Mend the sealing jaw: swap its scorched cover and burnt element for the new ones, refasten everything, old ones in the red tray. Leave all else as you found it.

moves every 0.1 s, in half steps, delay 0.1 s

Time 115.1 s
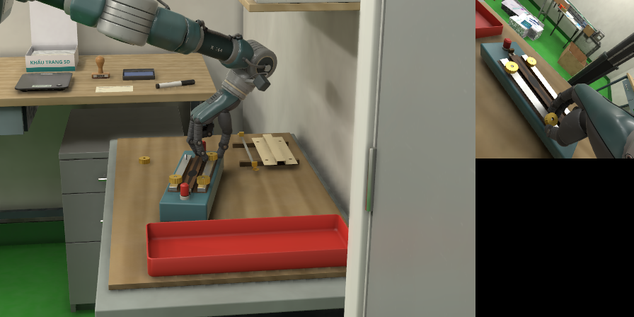C519 R485633654500600499404499471018t515528624i524561625m506560625r490540564l479539558e447554624

Rl501500498
Ri499492498r500500497l501501498
Rt501513497i499493498l500501498
R498492501t501511497m500494498r500500497l500500498
R498484501t501510498i499494498m500495498l500500498
R497476502r499501498l500501498
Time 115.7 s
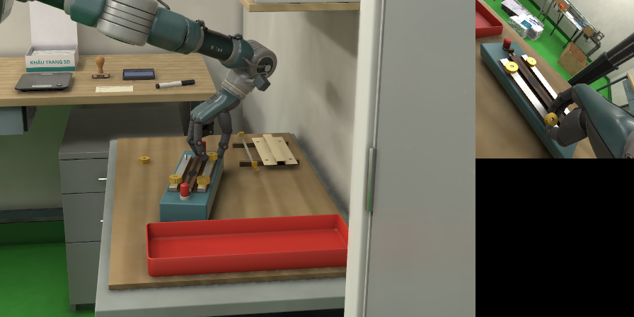C519 R485633654500600499404499471018t515528624i524561625m506560625r491540559l479540554e447554624

R497470502l500501498
R497478499t502510498i499493498m499494498r500501499
Rt501505499i500498500r500501499l500501499
Rr500501499
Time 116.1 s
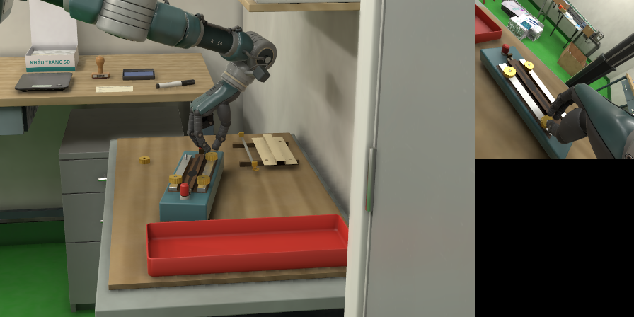C519 R485628654500600499404500471003t516537622i523555623m506555623r490541557l479541552e447552622

Rt499497502i501501502m501500502r500499509l500498508
Rt499498502i501500501m501499502
Rt499499502i500498501
Rt500503501i500496501m500496501
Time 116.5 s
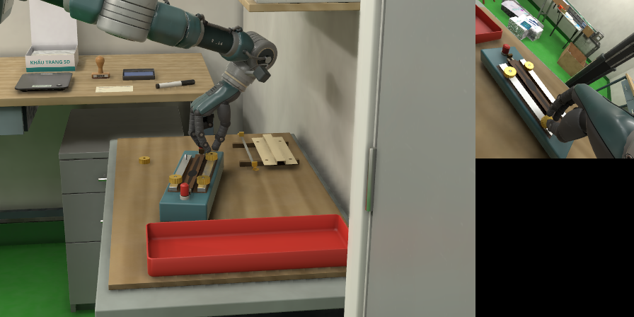C519 R485628654500600499404499471003t515537624i524555625m506554625r490540564l478539557e447552622

Rt500499500i500501500m500504500
Rt500492500i500510499m500511500
Rt500486500i500516499m500517500
Rt500487500i500516500m500515500
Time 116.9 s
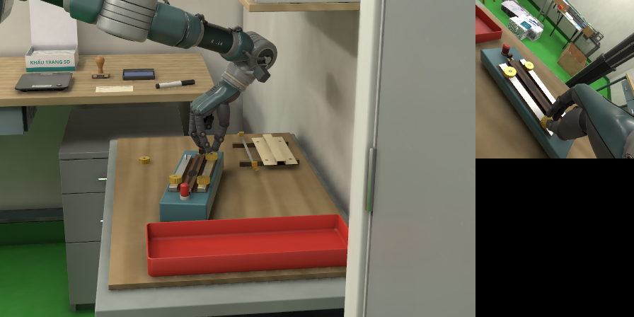C519 R485628654500600499404499471006t515536624i524555625m507557625r490540566l478539559e447552622

hold
Rt500496500
hold
hold
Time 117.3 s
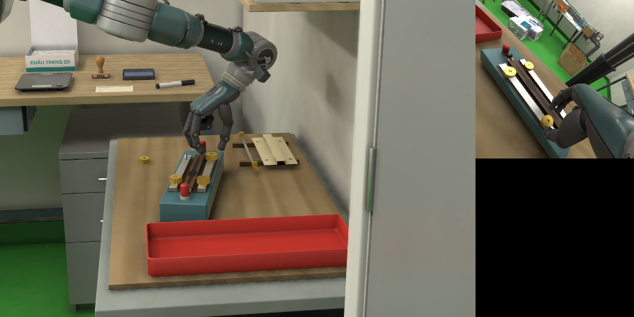C519 R485628654500600499404499471033t515523624i524571625m507571625r490540566l478539559e447552622

hold
R498490504500510500500
R498478504500526500500
R498480501500552500500e497492481
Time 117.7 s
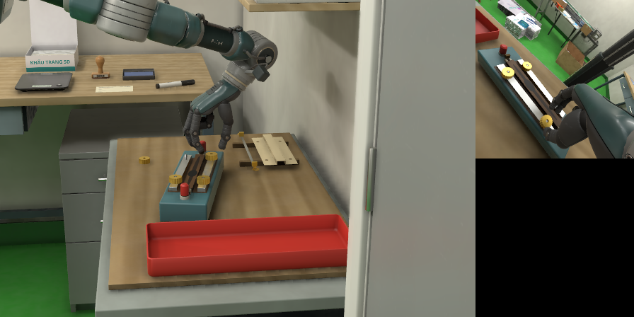C519 R485627655500600499403499476034t515522624i524571625m507572625r490540566l478539559e447552622

R497490499502576499500
R499498498502588499500
R497500499500590500500
R496500501500592500500e473508437
